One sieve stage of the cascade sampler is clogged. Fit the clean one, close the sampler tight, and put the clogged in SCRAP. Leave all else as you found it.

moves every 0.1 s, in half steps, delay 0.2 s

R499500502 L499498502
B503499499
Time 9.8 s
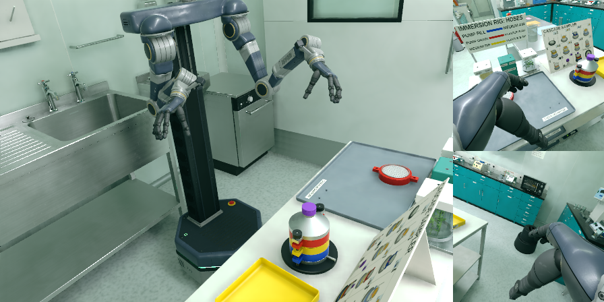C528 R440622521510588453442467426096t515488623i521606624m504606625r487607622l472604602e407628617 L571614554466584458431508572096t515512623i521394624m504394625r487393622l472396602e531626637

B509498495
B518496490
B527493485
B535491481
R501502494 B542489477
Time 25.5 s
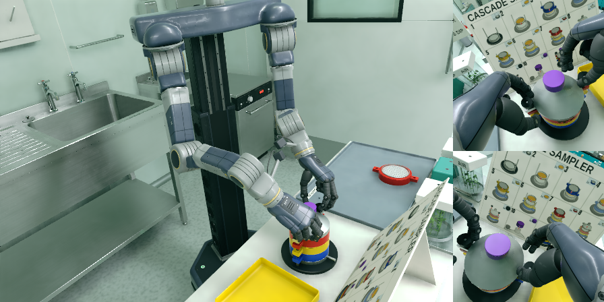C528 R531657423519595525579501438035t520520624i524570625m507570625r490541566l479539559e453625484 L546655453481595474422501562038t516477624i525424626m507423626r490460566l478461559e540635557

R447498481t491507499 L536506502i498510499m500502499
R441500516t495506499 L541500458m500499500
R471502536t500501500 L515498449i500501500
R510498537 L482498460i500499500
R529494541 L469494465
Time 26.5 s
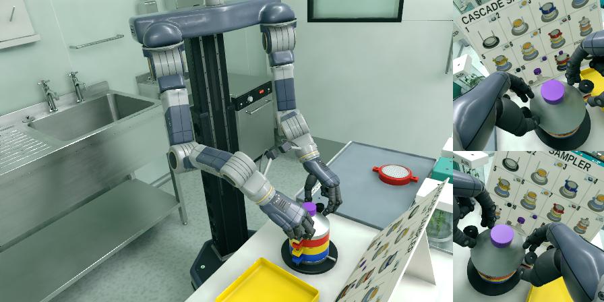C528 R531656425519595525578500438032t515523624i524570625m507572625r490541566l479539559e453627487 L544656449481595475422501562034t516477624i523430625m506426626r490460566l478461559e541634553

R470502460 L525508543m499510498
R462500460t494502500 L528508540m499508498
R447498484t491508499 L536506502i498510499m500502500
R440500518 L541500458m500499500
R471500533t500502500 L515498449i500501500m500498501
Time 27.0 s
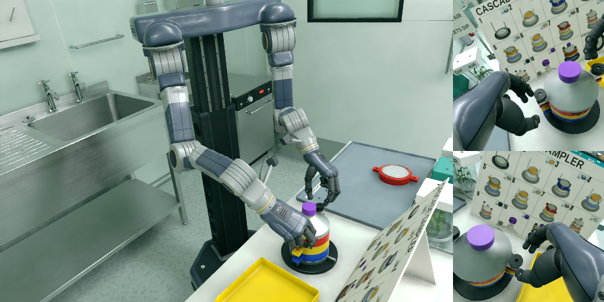C528 R522657419520595525578500438033t514523624i524570625m507570625r490541566l479539559e452625484 L552656455481595475422500562032t515477624i524430625m506431625r490460566l478461559e540636560

R510498537t501500500 L482498460i500499500
R529494541 L469494465
R536494546t501499500 L466494468
R552498521i501490499e512490484 L463496503t509492500
R565500496i500492499 L460498548t504494500
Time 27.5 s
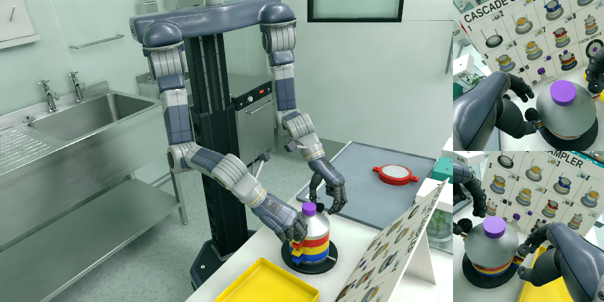C528 R524656426520595524577499437037t514523624i524576626m506575626r490541566l479539559e450629490 L548656445481595476422500563037t513482624i524430625m506429626r490460566l478461559e542633549

R531498475i500498500 L486500557t500499500
R490500470i500501501 L516504546m500503499
R470502463 L525506543m499510497
R466500458t494503500i500501500 L526508542m500509497
R465498477t491508499 L522506514i498510499m500502500
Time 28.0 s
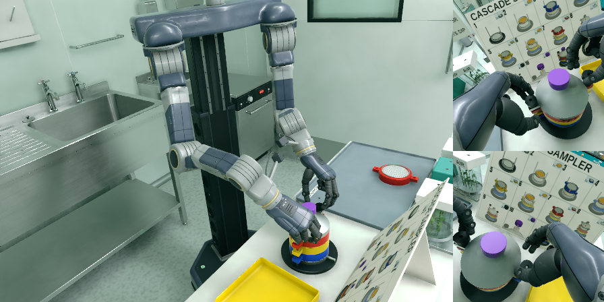C528 R529657421519595526578501438039t522516625i524571626m507571625r490541566l479539559e453625483 L547655456481595475422501562037t516477624i525421626m506428625r490460566l478461559e540635559

R468498504t495508499 L520500483i499507500m500499501
R479500512t500502500 L513498482i500501500m500498501
Rt502499500 L505498496i500499500
Li500498500
Rt501499500
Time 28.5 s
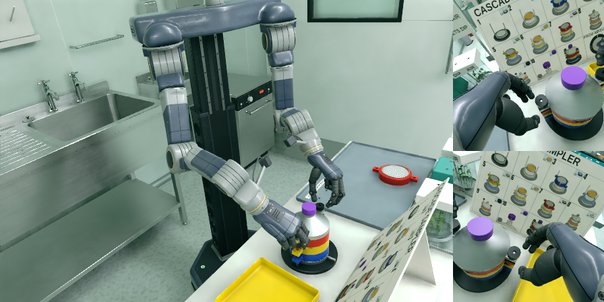C528 R523657419520595525578500438032t514523624i524571625m507571625r490541566l479539559e450626484 L551656455481595476422500562032t515477624i523430625m506429625r490460566l478461559e540635559

R498498503 L503500500
R481498509 L514500488
R471498516499500502500 L521500475
R491498526 L501500468
R518498533 L478498466
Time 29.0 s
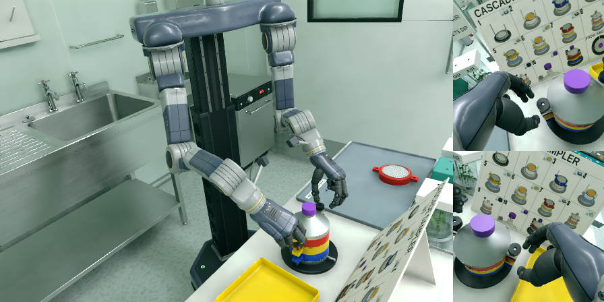C528 R519656421519595524578500438033t515523624i524571625m507571625r490541566l479539559e449627486 L554657451481595476422500562032t515477624i523429625m506429625r490460566l478461559e541635556

R530496540500500500500 L467494464
R537496544 L464494468t508498501
R552498521i501490499 L460494503t512492500
R564500495i500491499 L460498545t506493500
R531500475i500498500 L486502557t500498500
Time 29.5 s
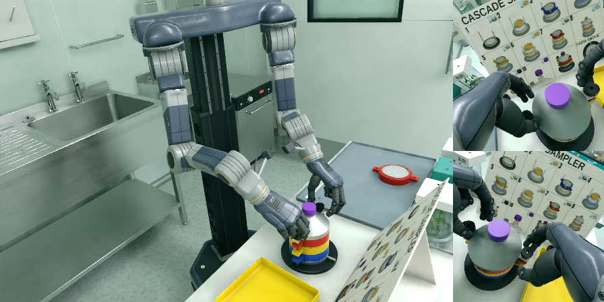C528 R528656427519595524578500437035t515523624i524572625m506573626r490541566l479539559e451628489 L546656446481595476422500562034t516478625i523429625m506429625r490460566l478461559e541634550

R490502470i500501500 L516504546t498500500
R470502463 L527506545m499510498
R462500460t494504499 L528506540t499501500i498507499m499508498
R447498484t492508499 L536504499i498511499m500502500
R440498518t496506499 L542500456m500499500
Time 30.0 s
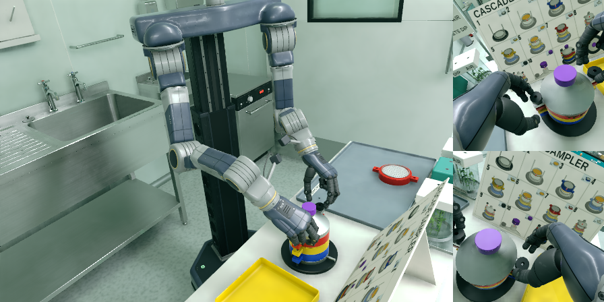C528 R526656418519595524578500437035t515521625i524570625m507571625r490541566l479539559e452624483 L550656458481595476422500562032t515477624i523428625m506431625r490460566l478461559e540636561

R471500533t500501500 L515498449i500501500
R513498537 L482496460i501498500
R529496541t502499500 L469494465
R536496546 L464494468t508497500
R552498521i501491499 L462494504t510491500
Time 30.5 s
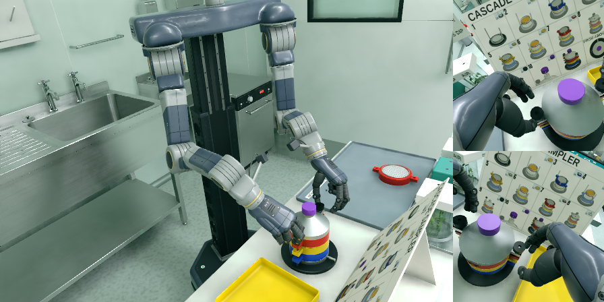C528 R523656425520595523577499436037t514523624i523579626m507571625r490541566l479539559e449628489 L550656447481595477422500563040t507485624i524430625m506429625r490460566l478461559e541634551

R564500495i500492499 L461498546
R531498475i500498500 L486502557t500498500
R491500468i500501500 L516504546t498500500
R471502461t498501500 L525506543t498501500m499509498
R462500460 L526506539i498507499m499508498
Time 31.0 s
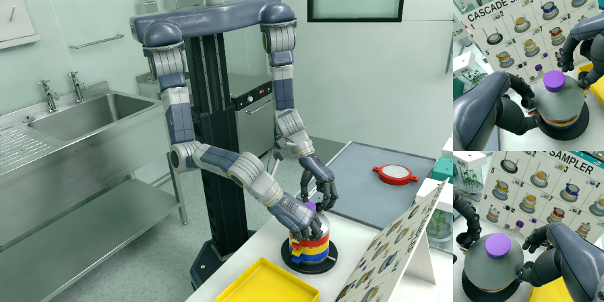C528 R530656422519595525578501438038t522518625i524570625m507571625r490541566l479539559e453625484 L547655454481595475422501562037t515476624i526421626m506427626r490460566l478461559e540635557

R446498483t490509499 L536504499i497511499m500502500
R440498518 L541500458i498508499m500499500
R470500535t500502500 L517498450i500501500
R510498537t502499500 L484498461i500498500m500499500
R529496541 L469494465
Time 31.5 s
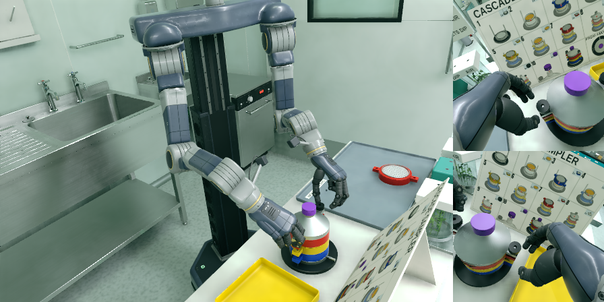C528 R520656422520595523578499437032t514524624i523572625m507571625r490541566l479539559e449628488 L553656450481595476422500562033t511478624i523431625m506429625r490460566l478461559e541635554

R537496544 L465494467t508497500i500499500
R552496521i501490499 L460496503t511492500
R564500495i500492499 L461498546t506493499
R531498475i500498500 L486500557t501498500
R491502468i500501500 L516504546t498500500
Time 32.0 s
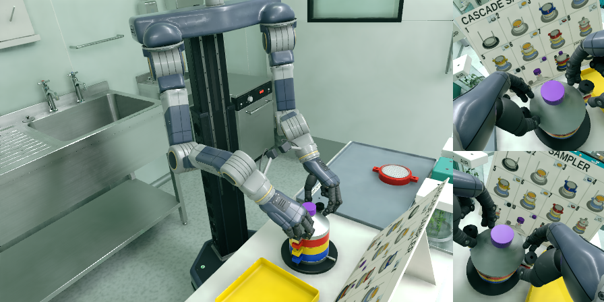C528 R531656425519595524578500437033t515523624i524570625m507571625r490541566l479539559e453627487 L544656449481595476422500562033t517477624i523430625m506427626r490460566l478461559e540634553

R471502462e491488476 L525506543m499509498
R462498460t494505500 L528506540m500508498
R450498481t491509499 L532502504i498511499m500502500
R447500511t496507499 L534500463m500499500
R479500529t500501500 L510498453i500501500
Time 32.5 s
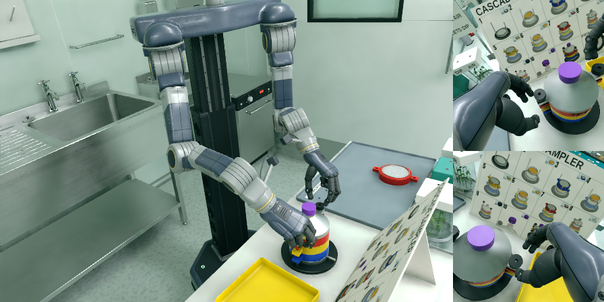C528 R523656419519595524578500437033t514523624i524571625m507571625r490541566l479539559e451625483 L552656455481595475422500562031t515477624i523430625m506430625r490460566l478461559e540636560

R514498535 L482498460i500498500m500499500
R528494540t502499500 L472496464
R530494540i500499500 L471494469
R542496521i500495500 L470494500t505495500
R548500498 L473498537t502497500
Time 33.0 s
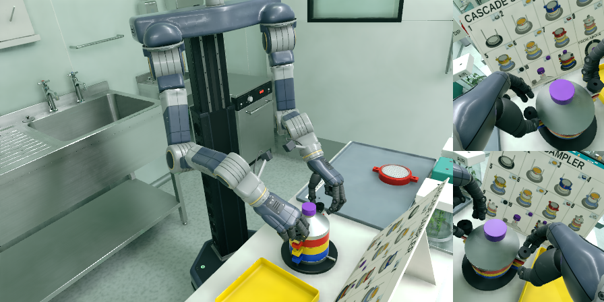C528 R525656426519595523578500437035t515523624i524573625m506573626r490541566l479539559e449628489 L548656445481595476422500562035t514479624i523429625m506429625r490460566l478461559e541634549

R521500481i500499500 L496500546t500499500
R486502472i500501500 L519504541t499500500m500501500
R469502465i500501500 L528504540m500505499
R466500462t497503500 L526504539t500501500
R457498484t497505500 L521502515i499506499
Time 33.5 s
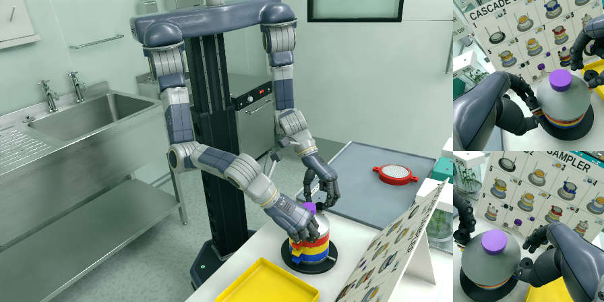C528 R527656420519595524578500437036t516520625i524571625m507571625r490541566l479539559e452625484 L549656456481595475422500562034t515477624i524426626m506429625r490460566l478461559e540636558

R455498511t499502500 L515500489500504500500i500503500
R482500529 L504498481502518497500i500501500m500499500
R514498535 L495498486506534492500i500499500
R529496539 L494496488504542491500
R533496539t501499500 L493498490504542491500
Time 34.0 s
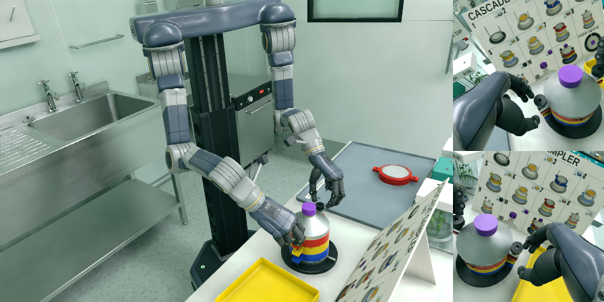C528 R523656423520595523578499437034t514523625i524575626m507571625r490541566l479539559e449628487 L550656453481596482434501575033t515477624i523430625m507429625r490460566l478461559e540635558

R540496520i500495500 L492498491504542491500
R544498498i500498500 L490498490506542492500
R518500479 L491500488506542492500
R486502468i500501500 L491500488504538491500
R468502462 L494498495502524494500
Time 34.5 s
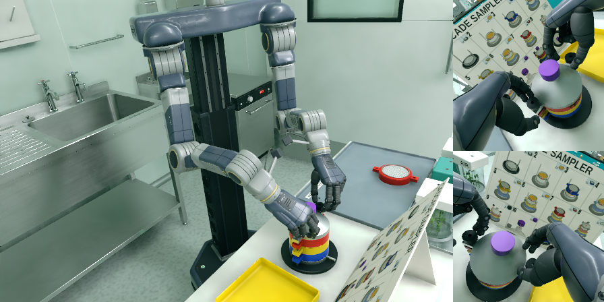C528 R531656424519595524578500438034t516522625i524570626m507571625r490541566l479539559e452626485 L549656451484599494469501595033t515477624i523429625m507429625r490460566l478461559e543634552

R468500462
R483498475t498506499 L499500502
Rt499502500
Li501500501
hold
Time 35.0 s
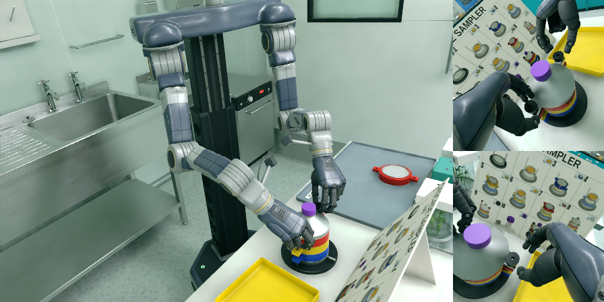C528 R526656417519595524578500437033t515523624i524571626m507571625r490541566l479539559e452624482 L548656450485599496475501597033t515477624i523430625m507429625r490460566l478461559e544634551

R498498503 Li501499501
R487498508
R480500517499500502500
R501500533487506511500
R522498541476510519500
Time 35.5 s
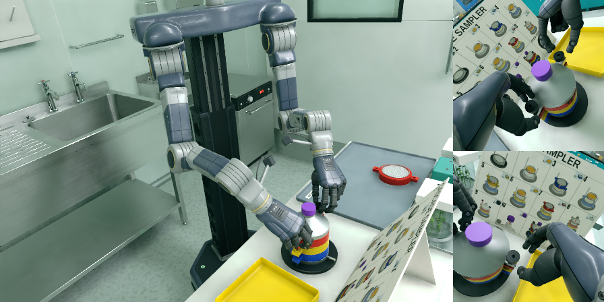C528 R523656420518596522577500437033t515523625i524571626m507571625r490541566l479539559e450626484 L548656450485599495475501597033t515477624i524430626m507429625r490460566l478461559e544634551

R522498531482508514500
hold
R502500501499500502500
Li499499499
R499498502
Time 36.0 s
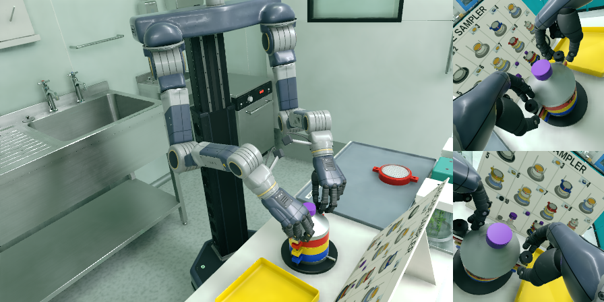C528 R527656424511599511574500433033t515523625i524571626m507571625r490541566l479539559e451628489 L548656450485599495475501597033t515477624i524430626m507429625r490460566l478461559e544634551

Li500498500
hold
Rt500506500i500494500m500495500 Lt500496500i500503500m500504500
R499498502 Li500504500
Rt500506500i500494500m500495500 Lt500496500i500504500m500504500
Rt501506499i500497499m500497499 L499498502t500496500i500504500m500504500
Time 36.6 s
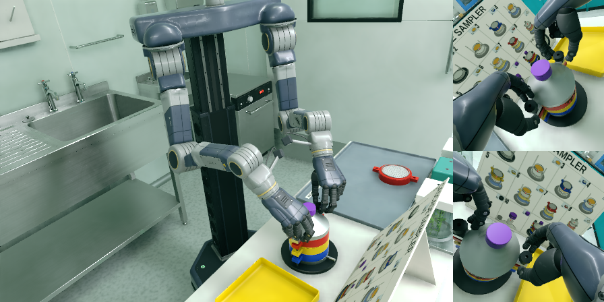C528 R527656424510599512575500433024t515527625i524566626m507567625r490541566l479539559e451628489 L548656450485599496475501597028t515475624i523432625m507432625r490460566l478461559e544634551

R499498502500490500500t501515496i499492498m499493498r500500498l500500498 L499498502500492500500i500504500m500504500
R499498502500476500500t502520493i499490496m499491496r500500497 L498498503500476500500t501489497i499505499m500505498r500500499l501500499
R500498500500468500500t502516494i499491497m500493497r500500497l501500497 L498498503500466500500t502475491i498511496m499511495r500500497l501500497
R500498500500464500500t501511497i499493499m500496499r500500497 L498498503500464500500t504470487i498515494m499514493
R499498502500462500500t501508498i499494499m500498500r500500497l501501498 L499496502500464500500t504473489r500500497l501500497
